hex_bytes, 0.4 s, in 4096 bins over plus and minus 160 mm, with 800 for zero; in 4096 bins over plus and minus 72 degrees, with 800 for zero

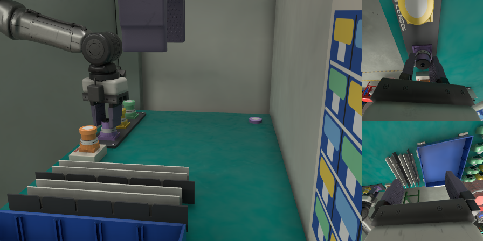R -24 22 374, 0 100 0, -16 0 -99, 94. L -181 251 843, -1 100 -1, 92 0 -40, 34. Base. Camera 302, 0 29 96, 100 1 0

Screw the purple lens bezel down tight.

8008008008008008000007FA7FD8137FD806CFBBEF800800800
